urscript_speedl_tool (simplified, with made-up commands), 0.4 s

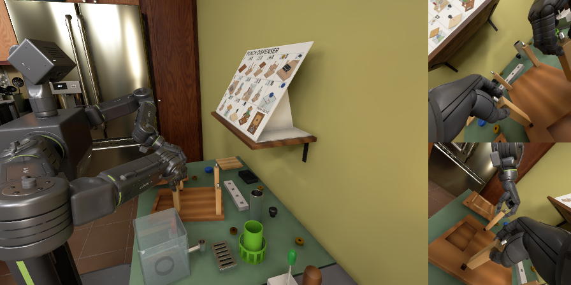R -146 406 637, 1 98 21, 2 -21 98, 16, tips 13 24 104, 19 53 105, 5 52 105, -8 35 47, -18 35 43. L -161 409 792, 20 98 1, -98 20 -3, 16, tips 13 -25 105, 20 -52 106, 5 -53 105, -8 -36 48, -18 -35 43. Base. Camera 549, -1 36 93, 100 2 0

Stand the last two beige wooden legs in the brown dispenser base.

right: speedl(in_tool([0.004, -0.003, 0.002, 0.00, 0.01, -0.02]), a=5)
right: rq_move(251)
right: set_thumb([0.000, 0.000, 0.000])
right: set_index([0.000, 0.000, 0.000])
right: set_middle([0.000, 0.000, 0.000])
right: set_ring([0.000, 0.000, 0.000])
right: set_little([0.000, 0.000, 0.000])
left: speedl(in_tool([0.000, 0.000, 0.000, 0.00, 0.00, 0.00]), a=5)
left: rq_move(253)
left: set_thumb([0.000, 0.000, 0.000])
left: set_index([0.000, 0.000, 0.000])
left: set_middle([0.000, 0.000, 0.000])
left: set_ring([0.000, 0.000, 0.000])
left: set_little([0.000, 0.000, 0.000])
set_base([0.000, 0.000, 0.000])
